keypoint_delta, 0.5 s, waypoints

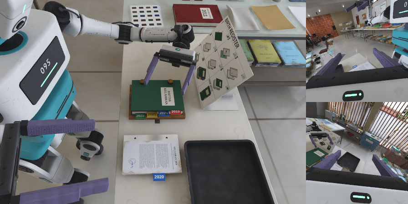R -91 367 147, 92 29 27, 34 -25 -91, 128. L 66 570 478, -36 16 -92, -92 10 38, 128. Base. Camera 1656, 4 81 58, 100 -5 0

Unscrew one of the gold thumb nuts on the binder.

R500499499499500500499500500 L500500499500499501499499499 B500500641
